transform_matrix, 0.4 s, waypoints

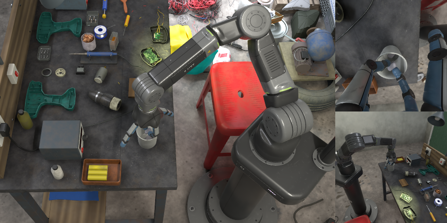R 291 -349 88, 0 0 -100, 17 99 0, 12, tips 0 -13 147, 103 0 138, 0 15 146, -103 0 138. Camera 763 105 1293, -41 -32 -85, -68 73 5
matrix: -0.986 0.168 -0.001 0.291 0.168 0.986 0.003 -0.349 0.001 0.003 -1.000 0.088; gripper: 0.012; thumb: 0.000 -0.013 0.147; index: 0.103 0.000 0.138; middle: 0.000 0.015 0.146; ring: -0.103 0.000 0.138

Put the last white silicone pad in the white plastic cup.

matrix: -0.986 0.168 0.000 0.291 0.168 0.986 0.003 -0.349 0.000 0.003 -1.000 0.086; thumb: 0.000 -0.014 0.147; index: 0.102 0.000 0.139; middle: 0.000 0.016 0.146
